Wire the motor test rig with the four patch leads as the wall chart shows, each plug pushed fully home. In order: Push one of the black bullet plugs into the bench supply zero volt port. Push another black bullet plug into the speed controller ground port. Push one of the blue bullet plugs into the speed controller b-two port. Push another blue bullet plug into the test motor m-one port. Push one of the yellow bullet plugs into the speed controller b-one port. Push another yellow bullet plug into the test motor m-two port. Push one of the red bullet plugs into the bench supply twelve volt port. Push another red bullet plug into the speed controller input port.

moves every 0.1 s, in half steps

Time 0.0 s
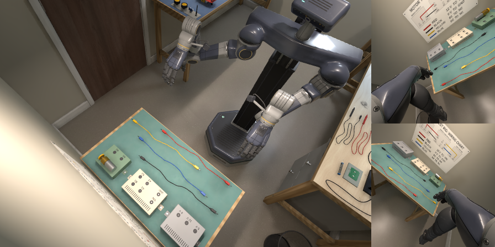C560 R507684421500600500444500417096t515488623i521606624m504606625r487607622l472604602e530700479 L586692335500600500556500583096t515512623i521394624m504394625r487393622l472396602e626708380

R504498501 L504498501
R504494501 L504494501
R502484501e500486500 L502484501e500486500
R502470501e500472500 L502472501e502472501
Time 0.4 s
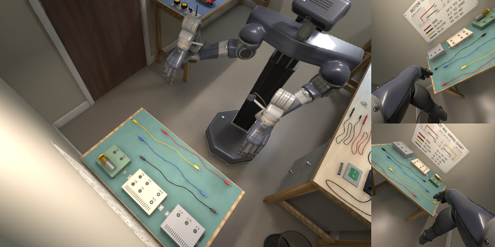C560 R507682421500600500444500417096t515488623i521606624m504606625r487607622l472604602e530698479 L585689335500600500556500583096t515512623i521394624m504394625r487393622l472396602e626707380

R504458501e501460498 L504458501e500460500
R504448501e497452497 L504448501e497452497
R504448501e497452497 L504450499e497452497
R504456501e499458498 L504458499e500458500
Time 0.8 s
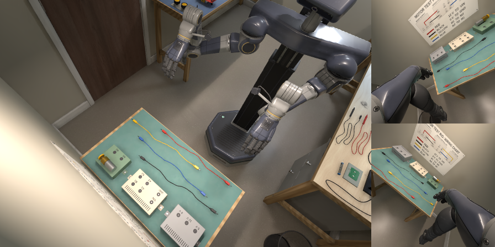C560 R507671421500600500444500417096t515488623i521606624m504606625r487607622l472604602e529688479 L586679335500600500556500583096t515512623i521394624m504394625r487393622l472396602e625697380

R502456499e500458500 L502458501e500458500
R502456499e500458500 L502456501e500458500
R504456501e500458500 L504456501e500458500
R504456501e500460500 L504456501e500458500
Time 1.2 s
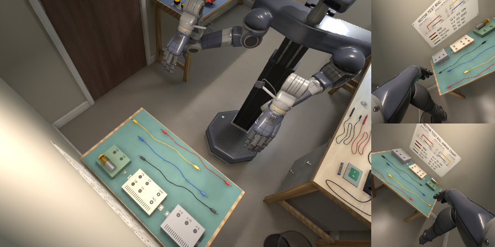C560 R507662421500600500444500417096t515488623i521606624m504606625r487607622l472604602e529679479 L586669335500600500556500583096t515512623i521394624m504394625r487393622l472396602e625687380

R504458501e500460500 L504458501e500460500
R504460501e501462498 L504460501e500462500
R504460501e501464498 L504462501e500462500
R504466501e504468501 L502468501e503466503
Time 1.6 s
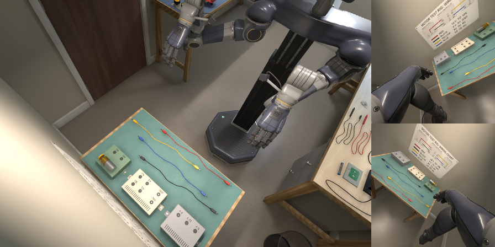C560 R507653421500600500444500417096t515488623i521606624m504606625r487607622l472604602e529670479 L586661335500600500556500583096t515512623i521394624m504394625r487393622l472396602e625679380

R504478501e506478502 L502480501e505478504
L504492501
hold
hold
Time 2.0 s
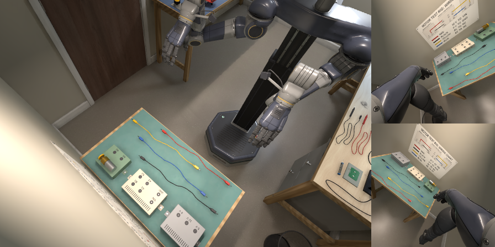C560 R507652421500600500444500417096t515488623i521606624m504606625r487607622l472604602e530667479 L586659335500600500556500583096t515512623i521394624m504394625r487393622l472396602e626676380

hold
hold
R504498501
Li499500500m500513500r500505501
Li497500500m500539491r500528499l501515506
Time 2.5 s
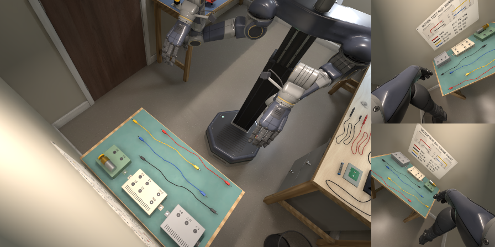C560 R507652421500600500444500417096t515488623i521606624m504606625r487607622l472604602e530667479 L586659335500600500556500583096t515512623i521394624m504401625r487396622l472396602e626676380

Li495500500m501557468r501560478l505546502
Li495500500m502547454r502559452l507563478
Lm502523459r504535447l506548454
Ll503520458
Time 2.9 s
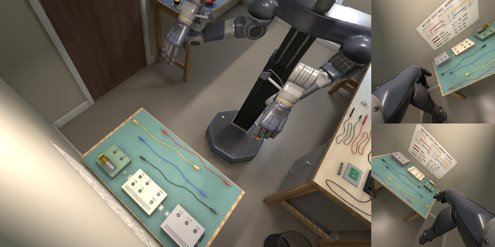C560 R507652421500600500444500417096t515488623i521606624m504606625r487607622l472604602e530667479 L586659335500600500556500583072t515512623i515395624m506456578r490460573l479463574e626676380

Lr500500488l501501479
Lr500500497l500499493
Ll500499497
Ri499500500m500490500r500497501 Ll501500498
Ri497500500m500466493r500476499l501488505 Ll501500499
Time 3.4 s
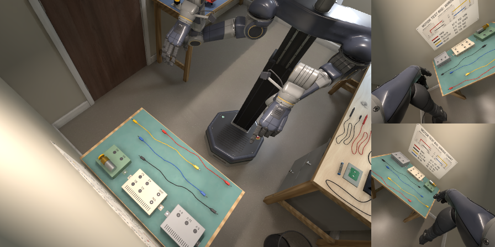C560 R507652421500600500444500417096t515488623i521606624m504604625r487606622l472604602e530667479 L586659335500600500556500583072t515512623i515395624m506456574r490460566l478461560e626676380

Ri495500500m501445471r501442481l505457504
Ri495500500m502450457r502440455l507437481
Rm502472461r502461450l505449456
Rm501492479l503477458
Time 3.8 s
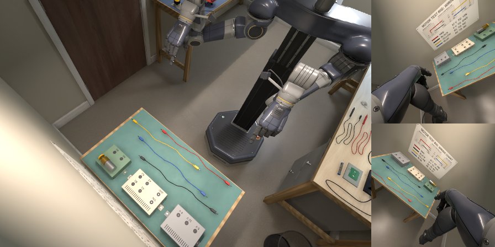C560 R507652421500600500444500417072t515488623i516605624m506545585r489541582l478541586e530667479 L586659335500600500556500583072t515512623i515395624m506456574r490460566l479461560e626676380

Rm501497492r501499488
Rm500500495l500502493
Rm500500496r501500498l500501496 B501500500
Rr500500496l500501496 B505497500
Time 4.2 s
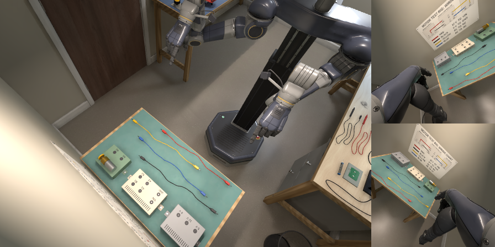C560 R507652421500600500444500417072t515488623i515605624m506543575r490540570l478539562e530667479 L585659335500600500556500583072t515512623i515395624m506456574r490460566l479461560e626676380

B513491500
B521485500
B529480500
B537475500
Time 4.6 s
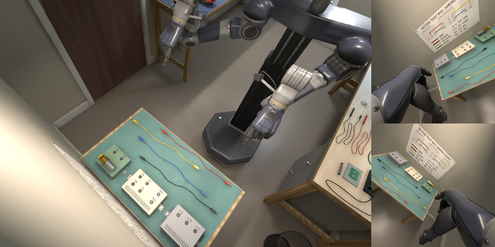C560 R498652417500600500444500417072t515488623i515605624m506544575r490540566l478540559e520667475 L577659331500600500556500583072t515512623i515395624m506456574r490460566l479461560e616676376

B543471500
B547468500
B551466500
B554464500
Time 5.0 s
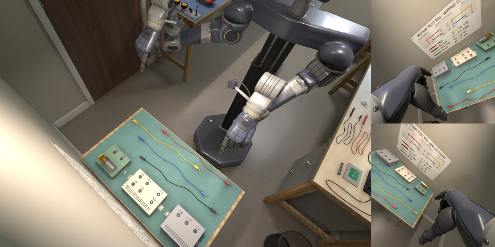C560 R474652407500600500444500417072t515488623i515605624m506544575r490540566l478540559e497667466 L553659322500600500556500583072t515512623i515395624m506456574r490460566l479461560e593676367

B555463500
B554463500
B552464500
B550466500
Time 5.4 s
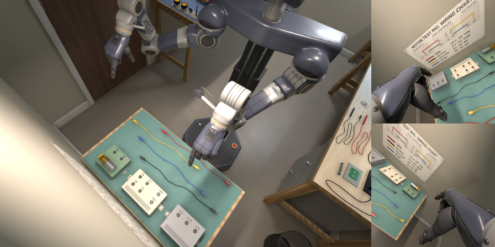C560 R447652396501600500444500417072t515488623i515605624m506544575r490540566l478540559e470667455 L525659311500600500556500583072t515512623i515395624m506456574r490460566l479461560e566676356

B545469500
B540473500
B533478500
B526483500
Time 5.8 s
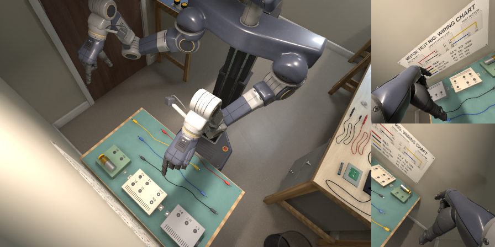C560 R427652388501600500444500417072t515488623i515605624m506544575r490540566l478540559e450667447 L505659303500600500556500583072t515512623i515395624m506456574r490460566l479461560e546676348

B518488500
B509494500
hold
hold
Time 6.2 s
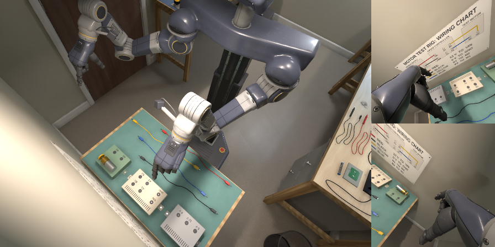C560 R422652386500600500444500417072t515488623i515605624m506544575r490540566l478540559e444667444 L500659300500600500556500583072t515512623i515395624m506456574r490460566l479461560e541676345

hold
hold
hold
hold
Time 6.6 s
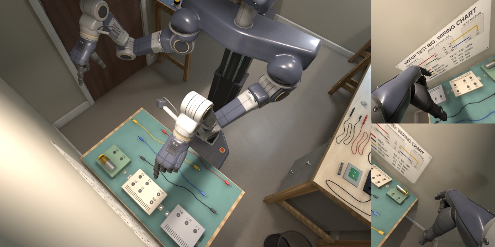C560 R422652386500600500444500417072t515488623i515605624m506544575r490540566l478540559e445667444 L500659301500600500556500583072t515512623i515395624m506456574r490460566l479461560e541676345

hold
hold
L506498502
hold
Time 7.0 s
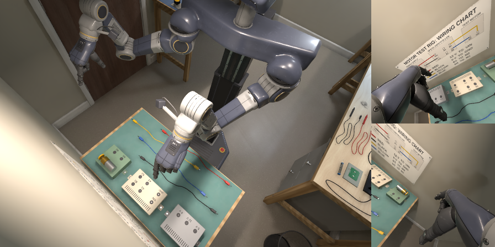C560 R422652386500600500444500417072t515488623i515605624m506544575r490540566l478540559e445667444 L500659301500600500556500583072t515512623i515395624m506456574r490460566l479461560e541676345

hold
R506508495501500502500t500504501i500491502 L507506498499500498500t500496501i500510502
R514516489505500506500t500512502i500483502e504504509 L514516496495500494500t500488502i500517502
R523530480507500510500t500511501i500484501e506500523 L523530492493500490500t500489501i500516501
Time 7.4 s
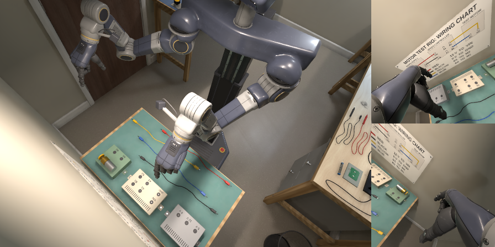C560 R423654385498600502444500417063t515492624i515597626m506544575r490540566l478540559e445668445 L501661300502600499556500583063t515508624i515404626m506456574r490460566l479461560e542677345

R531544472510500515500t500513500i500489500e509500534 L531542488491500487500t500487500i500511500
R540562462509500517500t500510500i500489500e510498536 L541558483490502485500t500490500i500511500
R545574455509500517500t500511500i500488500e507494533 L548570479488502484500t500489500i500512500
R548582451510500515500t500512500i500489500e504506507 L552576478488500484500t500488500i500511500
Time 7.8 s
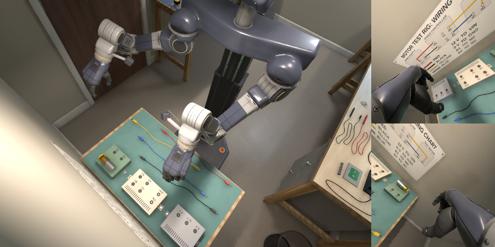C560 R430667377486599510444500417040t515507625i515580626m506544575r490540566l478540559e447667453 L510673296514599491556500583040t515493625i515420626m506456574r490460566l479461560e550687346

R550582452512500516500t500511500i500495500 L552576478488500484500t500489500i500505500
R550582450511500518500t500510500i500495500 L553576476488502484500t500490500i500505500
R548582450511500518500t500498500i500498500 L552578478489502482500t500502500i500502500
R548584450509500517500t500507499i501487498m500500498r500501498l501500499 L552578478489500482500t500493499i501513498m500500499r500500499l500500498
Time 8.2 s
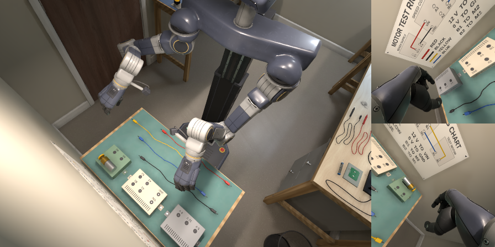C560 R440686366474595519444501417026t515518625i515573626m506543574r490540566l478540559e447672445 L521691290526595482557500582026t515482625i515427626m506456574r490460566l479461560e564699350

R550584452509500517500t500502500i500498500m500501500r500501500l500499500e502520444 L552576478486500483500t500498500i500502500m500501500r500499500l500500499
R550582452511500518500t500505500m500500501e502516436 L552576478486500483500t500495500
R548582451511500518500t500507499i500496499m500500501r500500501e507518427 L552578478488502484500t500493499i500503499
R548584450511500518500t500502500i500502500e512522424 L553578476488502484500t500498500i500498500l500500501
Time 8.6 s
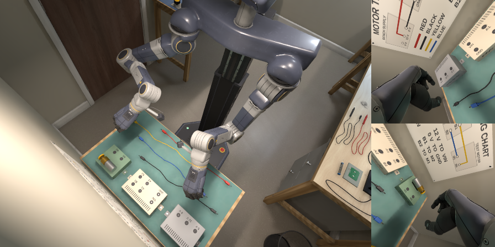C560 R449705356462588526444500417020t515522624i516569625m506544575r490541566l478539559e448677431 L533708285538588473557500582019t515478624i516431625m506457574r490459566l479461559e578707357

R548584450511500518500e523528421 L553578476488500484500m500499500
R548582451509500517500i499504501e537536425 L552578478488500484500i499496501r500501500
R548584451510500515500 L552578480488502484500
R547584453512498516500 L552576480488502484500
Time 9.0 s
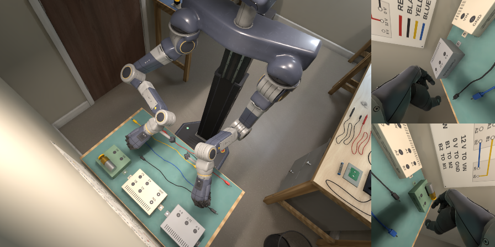C560 R459723344451580534443500418020t515523624i515571626m506544574r490540566l478539559e456684414 L545725279549580465558500581020t515477624i515429626m506456574r490460566l479461560e590711365

R545580455511498518500 L548574479488500484500
R538568461509500517500 L543566481488500484500
R530554469508500515500 L533552487488502484500
R521538479507500510500 L523534492491502489500
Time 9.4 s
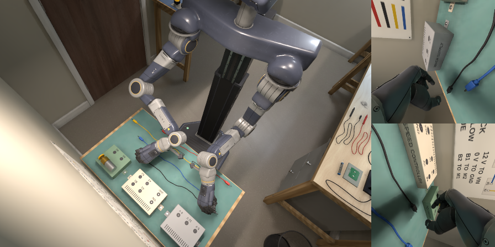C560 R467738336441569540444500417020t515523624i515571626m506544574r490540566l478539559e466688399 L554739275558570458559500581020t515477624i515429626m506456574r490460566l479461560e596712370

R514522489505500506500 L514520496493500494500
R507508496 L506508500497500497500
R502502501
Re495494496
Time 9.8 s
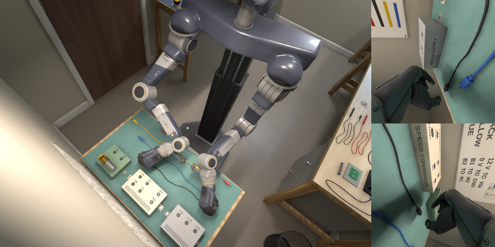C560 R469742334439567542444500417020t515523624i515571626m506544574r490540566l478539559e470688396 L556742274560567456559500581020t515477624i515429626m506456574r490460566l479461560e597712371

hold
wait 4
R501498502 L501498502
hold
L502498501
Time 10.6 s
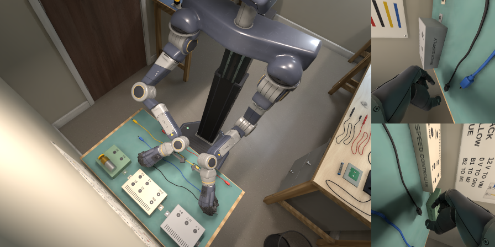C560 R469741334439567542444500417020t515523624i515571626m506544574r490540566l478539559e469688396 L556742274560567456559500581020t515477624i515429626m506456574r490460566l479461560e597712371

L502498501
hold
R499502502t500505500i500495500 L501502502t500495500i500505500
R499518502499500502500t500506500i500494500 L499518502t500494500i500506500
R498536501i500494500 L499534502500498500500i500506500
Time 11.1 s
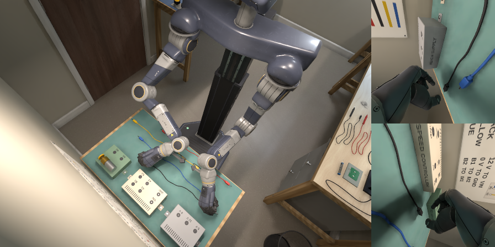C560 R468743334439567542444500417015t515526624i515568626m506543574r490540566l478539559e470688396 L556743274560567456559500581015t515474624i515432626m506456574r490460566l479461560e597712371

R499538502t500505500i501493500 L499536502t500495500i501506500
R500530500t500504500i501494500 L499530502t500496500i501506500
R501520502t500504500i501493500 L499520502t500496500i501506500
R501510502t500504500i500493500 L501510502t499496500i500506500
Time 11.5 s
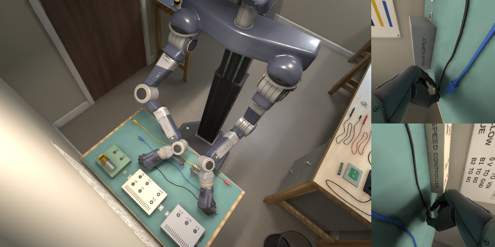C560 R468750334438567542444500417006t515531624i516560626m506543574r490540566l478539559e472690396 L556750274560567457558500581006t515469624i516439626m506456574r490460566l479461560e597712371

Rt499505500i500494500 Lt499495500i500506500
R499500502t500505500i501493500 Lt500495500i501506500
Rt500503499i501495498 Lt501498499i501504499
Rt501507497i501491496m500500498r500500498l501501498 Lt501494498i501508497m500500499r500499499l500500499
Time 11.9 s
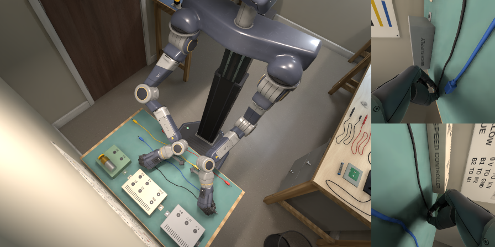C560 R468751334438567542444500417002t515533625i516557627m506543574r490540566l478539559e472690396 L556751274560567457558500581002t515466625i516443627m506456574r490460566l479461560e597712371

Rt501511496i502488495m500500497r500500497 Lt501490496i501511495m500500497r500500497l501500497
Ri502490496m500500497l501501497 L500500500
Ri502489497m500500497r500500497 Lt501488497i502511497m500500497r500500497l501499497
Rm500500497r500500497l501500498 Lt501489497m500500497r500500497l501499497
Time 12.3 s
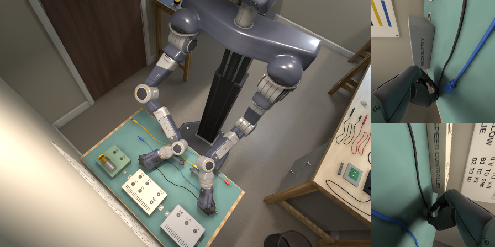C560 R468751334438567542444500417001t515534624i516556626m506544571r490540563l479540557e472690396 L556751274560567457558500581001t515466624i516444625m506456571r490460563l479461557e597712371

Rm500500497r500500497l500500498 Li502510497m500500497r500500497
hold
R500498500m500500497r500500497l500500498 L501498502m500500497r500500497l500500498
R500488500497504497500 L502488501503496503500
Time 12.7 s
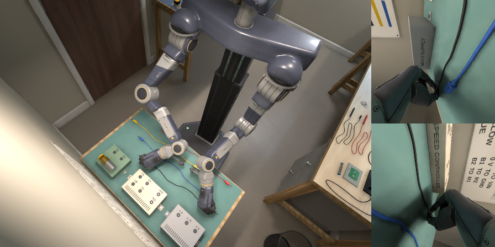C560 R468751334438567542444500417001t515534624i516556626m506544568r490540560l479540554e472690396 L556751274560567457558500581001t515466624i517444626m507456568r490460560l479460554e597712371

R500476500494510492500t502510497m500500497r500501497l500501498 L502476499506490508500
R498462499489518488500 L501462496508482515500m500500497r500499498l500499498
R498450499484524485500t502511497m500500497l500501498 L501450496511478520500
R499444498482526482500m500501498r499501499e485488502 L502444494513476520500
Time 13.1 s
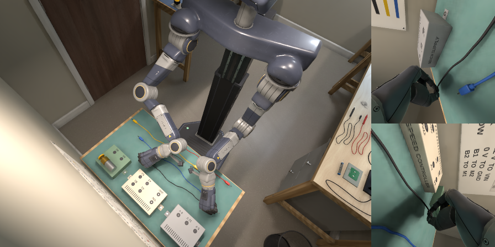C560 R468743334450575543434498425001t515534624i516556626m506544565r490541557l478541552e470690397 L556743273557576469548500588001t515466624i517444626m507456565r491459557l479459552e594712368

R497440495480526482500 L503440490512476522500t502489497m500499498r499499499l500499499
R497438489480526484500 L500438485512478524500
R500438487479526486500t502510497r500501499l500501499 L498436485509478526500
R503436482477524485500 L496434484509478526500r500498499
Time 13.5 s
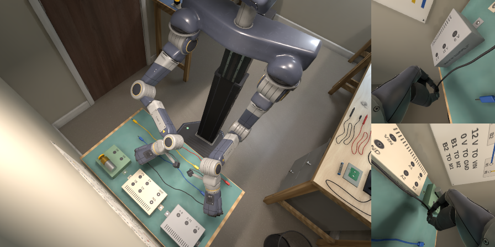C560 R468731331469587538420497440002t515534624i516556626m506545563r490542557l478541551e468687397 L555731271546587485532500595001t515466624i517444626m507455563r490459557l478458551e587710361

R505436476475522484500 L490436485509480528500
R508446471475520486500e499486483 L484446485508482529500
R512460466473518486500e501488482 L479458486506484529500
R518476461470514487500 L471474485506488531500
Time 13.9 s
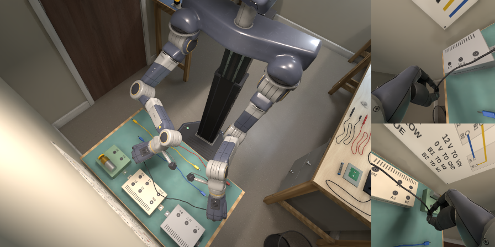C560 R471719324485596524411497454002t516534624i516556626m506545563r490542556l478542550e468685393 L551719268528596495518499598001t515466624i517444626m507455563r490457556l478458551e579707353

R521488456469512487500 L466488488505490533500
R526496453467508486500 L461496491504496535500
R529498452467502486500 L460500493504500537500
R528500454467496486500 L460498493504506537500
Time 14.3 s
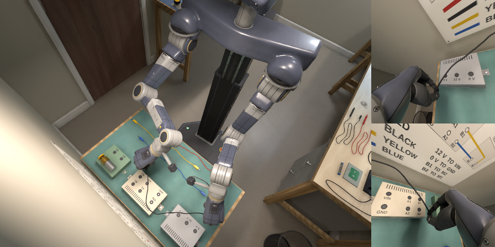C560 R476718312496600500408496460002t516534624i516556626m506545563r490542556l478542550e471687393 L542718265502600500515500599001t515466624i517444626m507455563r490457556l478458551e577705351

R526500455469494487500 L460498493504510535500
R523500457469490487500 L459498492505514533500
R520500460470486487500e498512520 L460500494505516533500
R516500465473482486500 L461500497507518531500
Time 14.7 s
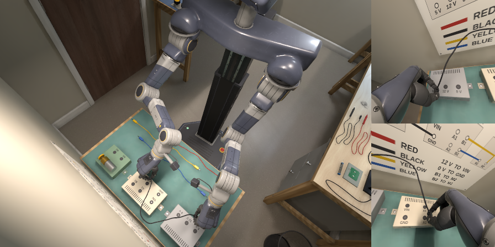C560 R482718301507597477411496454002t516534624i516556626m506545563r490542556l478542550e472690396 L531718263477597506524500597001t515466624i517444626m507455563r490457556l478458551e576705350

R518502468473480486500 L463502499508522529500
R517506472475480484500 L465504500507524527500
R515512477477478485500 L468508501507524525500
R512520481478476483500 L472510502509524526500
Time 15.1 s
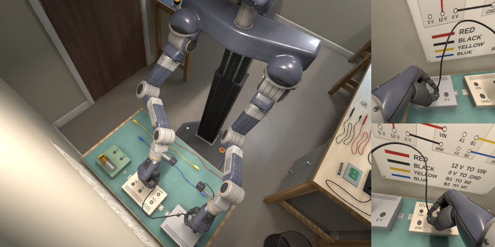C560 R486720294523590463419496442002t516534624i516556626m506545563r490542556l478542550e473694402 L522719263459590517541501591001t515466624i517444626m507455563r490457556l478458551e576704347

R511528484478476483500 L478516504512524524500
R510532488480476484500e497512532 L482520505512526522500
R507536492482476482500 L485522502512526522500
R504538495486480483500 L489522503509522517500
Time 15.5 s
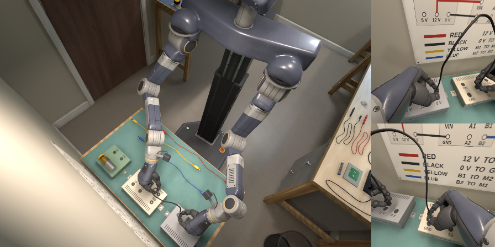C560 R489726290542579456431497428002t516534624i516556626m506545563r490542556l478542550e472697409 L517723264449579534558502581001t515466624i517444626m507455563r490457556l478458551e575701341

R505536497489484488500 L493520504509516513500
R504528499493492494500 L497516503504510507500
R501516502 L499510504
R501506502 L501504502500500500500t503489497
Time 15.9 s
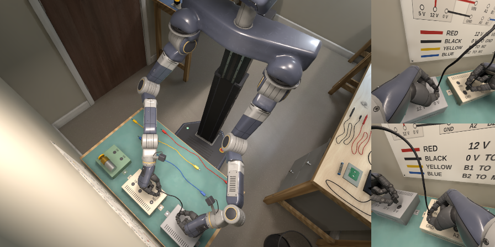C560 R490732289549575455436497423002t516534624i516556626m506545563r490542556l478542550e472698411 L516727265448574542565503576001t515466624i517444626m507455563r490457556l478458551e575699338

L501500502
hold
hold
hold
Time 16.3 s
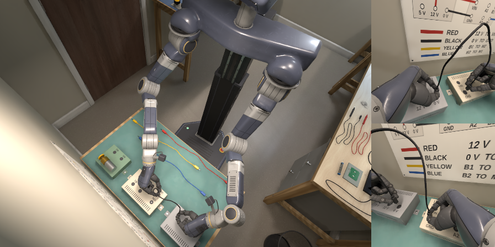C560 R490733289549575455436497424002t516534624i516556626m506545563r490542556l478542550e472698411 L516727265448574542564503576001t516466624i517444626m507455563r490457556l478458551e575699338

hold
hold
hold
R501500502
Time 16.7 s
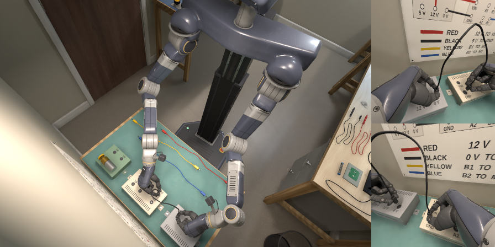C560 R490733289549575455436497424002t516534624i516556626m506545563r490542556l478542550e472698411 L516727265448574542564503576001t516466624i517444626m507455563r490457556l478458551e575699338

R501502504 L501502502
R500506506 L504506501
R501508504 L504510501
R499510502 L502510501
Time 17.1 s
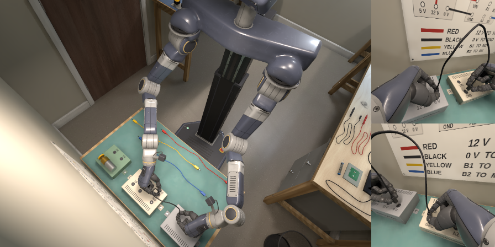C560 R490734290549575455436497424002t516534624i516556626m506545563r490542556l478542550e473698412 L517728265448574542564502576001t516466624i517444626m507455563r490457556l478458551e575699338

R499512502 L501512502
R501512502 L501510502
L501506502
hold
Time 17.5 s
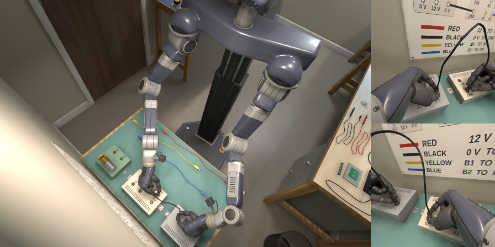C560 R490736290549575455436497424002t516534624i517556626m506545563r490542556l478542550e473698412 L517731265448574542564503576001t517466624i517444626m507455563r490457556l478458551e576700338

L499502502
hold
Lt500490497i501511496
R502502501t502512496i502487495l500500501 Lt500487496i501513495
